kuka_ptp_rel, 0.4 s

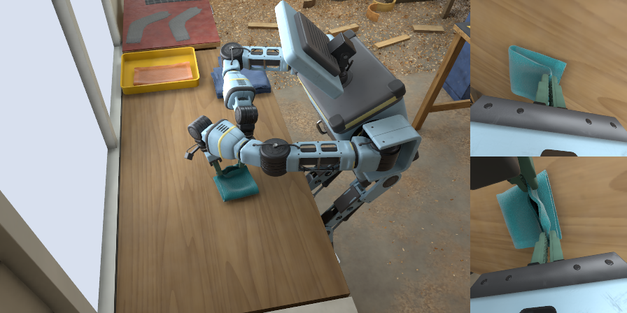R joints 116 32 -99 120 -109 64 -88, 441 -36 55, 19 32 -93, 2 -95 -32, 6. L joints 114 -12 -95 44 -89 105 60, 535 -22 55, -22 29 -93, 3 -95 -31, 4. Torso joints 382. Base. Camera 742 883 1198, -19 -63 -75, -96 29 0

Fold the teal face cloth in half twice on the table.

R: PTP_REL {A1 -2.79, A2 1.28, A3 -0.64, A4 -0.05, A5 -3.30, A6 -3.33, A7 -0.15}
R: GRIP(4.7)
L: PTP_REL {A1 -1.56, A2 -2.34, A3 -1.89, A4 -3.90, A5 -1.32, A6 -0.11, A7 -1.25}
L: GRIP(2.7)
